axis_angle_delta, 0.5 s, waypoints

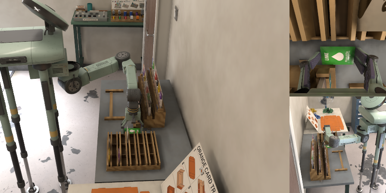R 547 -256 2, 0 0 -100, -98 19 0, 94. Base. Camera 222 -1566 1108, 24 81 -54, 97 -26 4

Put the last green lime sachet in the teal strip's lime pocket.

position: -5.5 1.8 1.1; rotation: 0.02 -0.05 1.00 0.5; gripper: 9.3
